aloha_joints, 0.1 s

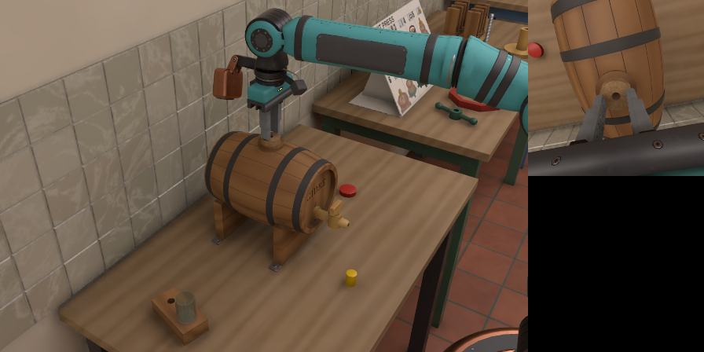R joints -14 9 80 0 91 10, 727 165 286, 0 0 -100, -7 100 0, 28. Camera 56 1030 898, 52 -65 -56, -78 -62 -1
[-0.243, 0.153, 1.403, -0.001, 1.583, 0.170, 0.25]

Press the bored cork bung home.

[-0.243, 0.154, 1.403, -0.001, 1.584, 0.170, 0.21]
